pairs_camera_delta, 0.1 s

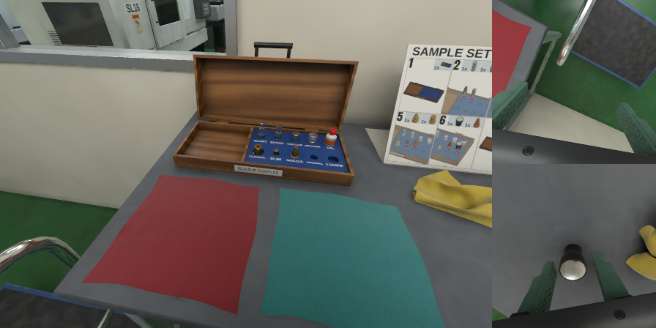R 645 127 359, 8 70 71, -86 -32 41, 46. L -406 -27 217, 0 77 64, -100 6 -7, 110. Base. Head -5 40. Camera 368, 0 -77 -64

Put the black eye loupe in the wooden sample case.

R: position x=+0 y=+0 z=+0 grip=-4 | base forward=+0 left=+0 turn_left=+0.0 | head pan=+0.2 tilt=-0.1
